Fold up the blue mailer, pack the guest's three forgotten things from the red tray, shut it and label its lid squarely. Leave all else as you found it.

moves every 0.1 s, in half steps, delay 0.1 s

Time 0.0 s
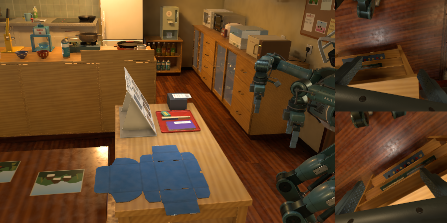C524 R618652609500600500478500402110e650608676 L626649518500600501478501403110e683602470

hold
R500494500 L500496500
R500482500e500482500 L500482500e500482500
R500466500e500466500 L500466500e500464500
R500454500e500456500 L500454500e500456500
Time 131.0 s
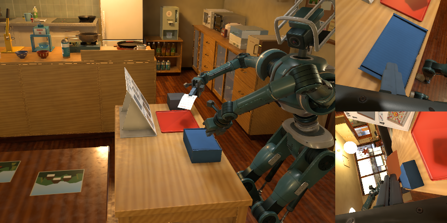C524 R537655652463519409507598518000e625623727 L551664554476579557592500538000e614576488

R512508370505462498500
R516508369504468500500
R519506368504472500500
R516508369504476500500
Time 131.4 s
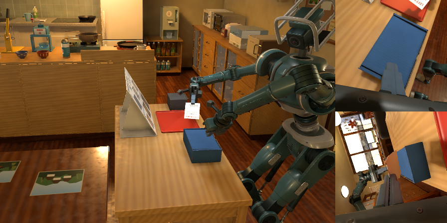C524 R539657624491522403502598521000e608639715 L551664554476579557592500538000e614576488

R517514372502478501500
R518524375502482501500
R517538378502486501500
R513534407500490500500
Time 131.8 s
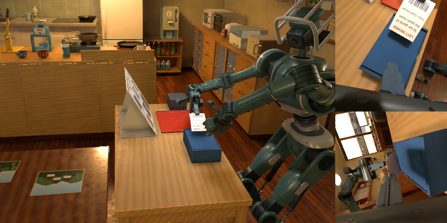C524 R543660595508524403498597524000e594647699 L551664554476579557592500538000e614576488

R506518457500496500500
hold
hold
hold
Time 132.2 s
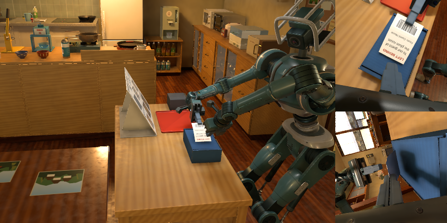C524 R544664583512524404497597524000e590651690 L551664554476579557592500538000e614576487

R500500500
R500504500 L498502504
R502520501 L494512519498500499500
R504538502 L486522536495500498500e466508528
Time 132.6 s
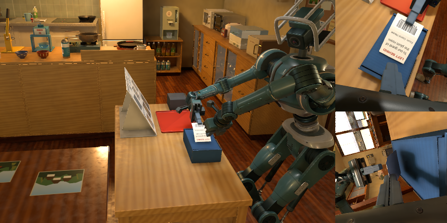C524 R544665583512524404497597524000e590651690 L550664554476579557592500538000e613576488

R505548504 L485528544493500497500e459514534
R505546504 L486530542495500498500e460514535
R504528502 L489534535496500498500
R500510500 L494540528
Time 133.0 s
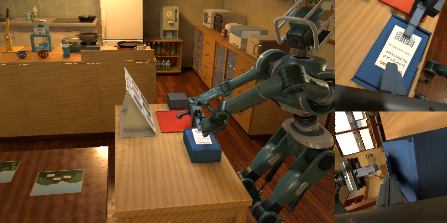C524 R545674584512524404497597524000e592654689 L548670563478582554593500538000e605578495

L498534514
L500524504
L500520500
L500518500
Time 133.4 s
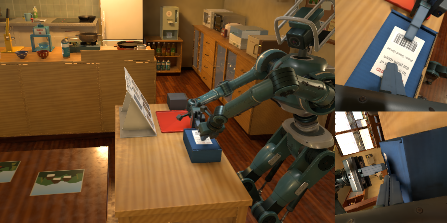C524 R545675584512524404497597524000e593655688 L547677567478582553593500538000e601582498

L501510498
hold
L501510498
hold
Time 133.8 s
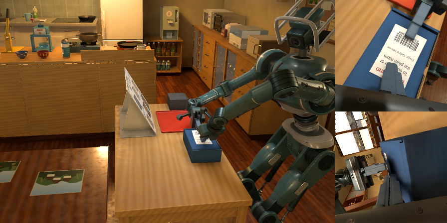C524 R545675583512524404497597524000e592655688 L547678567478582553593500538000e600583498

R500500500500500500512
hold
hold
R499506502
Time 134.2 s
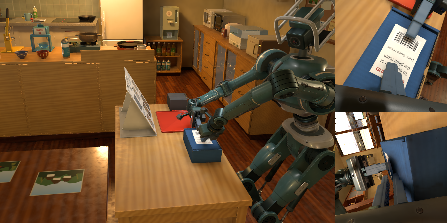C524 R545674583512524404496597523012e592655688 L547678567478582554593500538000e600583498

R498506504
R496502518
R495498535 L500506500
R492496547 L501494503
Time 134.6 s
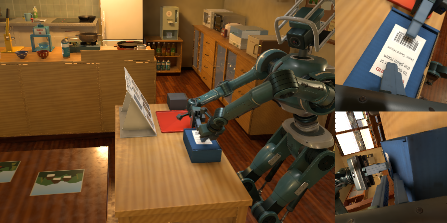C524 R545674584512523403496597523012e593655689 L547678567478581554593500538000e600583498

R494488548504500502500 L499482513
R500472565513500519500 L494484539
R502454589523500537500 L493500556
R503446602527502543500 L495514541
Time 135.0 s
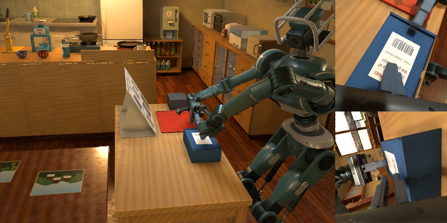C524 R544671596510529405491596528012e595650698 L546676571478582553593500538000e599581501

R504450596528502541500 L498522514
R504470556517500525500 L500518500
R501490518 L501512498
hold
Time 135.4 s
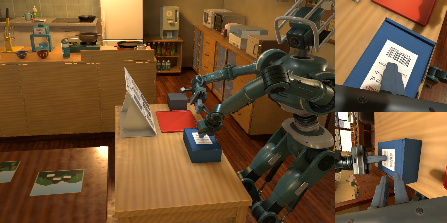C524 R546661614498547412467583545012e602636713 L546678576478582553593501538000e596582506

R498502499500500500500 L501510498
L501496503
L499482513
L496484540
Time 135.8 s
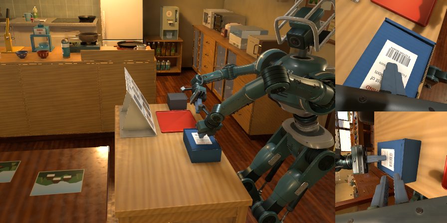C524 R545661614498547412466583545012e602636713 L546678576478582553593500538000e596582506

L494498558
L495514541
L496522514
L500518500
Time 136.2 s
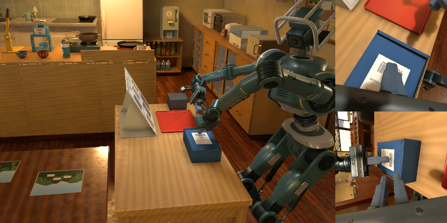C524 R545661615498547412466583545012e602636713 L545677586478582553593500538000e593580514

hold
L501512498
hold
hold
R498500499500500500540 L506476476499500497540
